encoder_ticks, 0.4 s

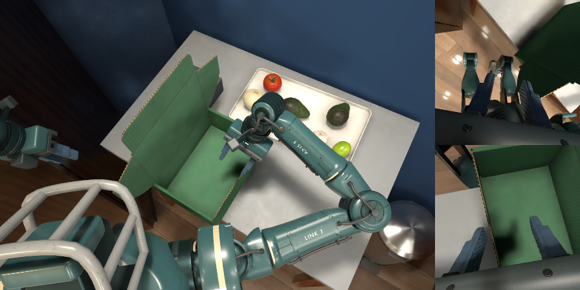R joints 97 82 -77 119 -50 98 -96, 302 -273 159, -21 46 -86, 65 73 22, 60. L joints 133 43 -81 109 -46 95 -106, 312 104 334, 9 -28 -95, -8 -96 28, 36. Torso joints 311. Base. Camera -13 -271 946, 43 4 -90, -12 -99 -10
3154,2980,1169,3404,1485,3159,956,60,3566,2537,1125,3284,1524,3133,838,36,311,0,0,2048

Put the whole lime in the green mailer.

3123,3110,1174,3330,1470,3178,961,60,3566,2537,1125,3284,1524,3133,839,36,311,0,0,2048
